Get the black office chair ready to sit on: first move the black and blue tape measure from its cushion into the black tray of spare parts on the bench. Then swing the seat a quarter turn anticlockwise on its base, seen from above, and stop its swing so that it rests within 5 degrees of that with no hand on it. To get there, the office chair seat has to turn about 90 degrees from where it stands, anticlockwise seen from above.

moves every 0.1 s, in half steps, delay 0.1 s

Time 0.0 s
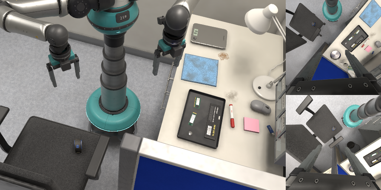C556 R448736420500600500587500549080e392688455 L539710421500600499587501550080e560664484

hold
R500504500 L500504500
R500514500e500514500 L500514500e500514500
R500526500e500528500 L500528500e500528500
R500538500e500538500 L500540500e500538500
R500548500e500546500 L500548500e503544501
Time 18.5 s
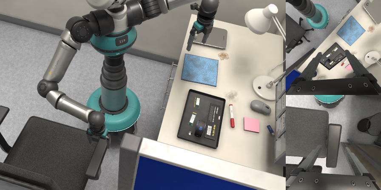C556 R477841405500600500596500473080e420780443 L582746487500600500582500557080e598712548

R503544501
R503560501
R503568501
R501566502
R500554500
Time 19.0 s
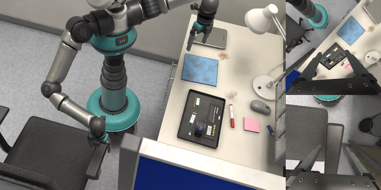C556 R477856406500600500596500473080e423785445 L582746487500600500582500557080e598712548

R500538500
R500524500
hold
R500502500
hold
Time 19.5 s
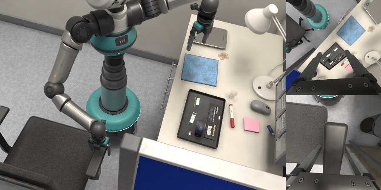C556 R477863406500600500596500473080e425788447 L582746487500600500582500557080e598712548

hold
R500500500500502500460
R500500500500502500460
R500500500500500500460
R500500500500500500460
R500500500500500500460
R500500500500500500490
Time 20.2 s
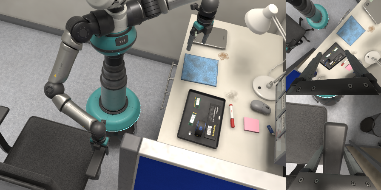C556 R477863406500600500596500473060e425788447 L582746487500600500582500557080e598712548

R500500504500498500490
R502500513500494500490
R501500526500490500500
R502500537500486500500
R501498548500480500500
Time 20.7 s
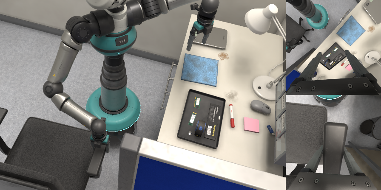C556 R477863410500600500598500478060e424788448 L582746487500600500582500557080e598712548

R499498558500476500500
R496498566500474500500
R491498575502470499500
R486498578502468499500
R482498579502468499500
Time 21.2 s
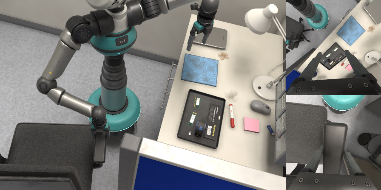C556 R476863427500600499600500503060e416787453 L582746487500600500582500557080e598712548

R479498577502470499500
R475498574502470499500
R471498574502470499500
R466498574502470499500
R463496571503468501500
